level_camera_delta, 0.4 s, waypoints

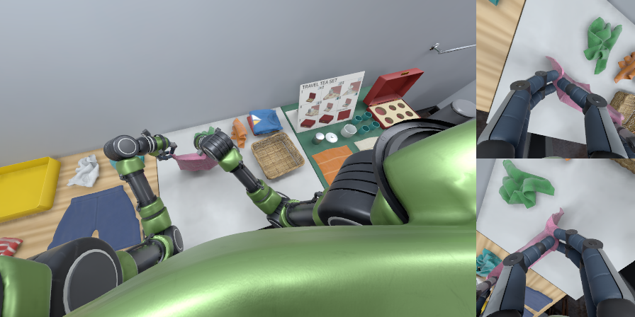R -126 649 344, -2 97 23, 84 14 -52, 0, tips 0 -10 144, 12 6 147, -12 4 147. L -309 649 340, -2 97 22, 79 -12 60, 0, tips 0 10 146, 12 -4 147, -12 -5 146. Base. Camera 1682, 0 90 44, 100 0 0

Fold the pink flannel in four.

R555475490500489500500t500527484i500477487m500476486 L544475454500477498500t500471482i500524487m500522489 B500500500
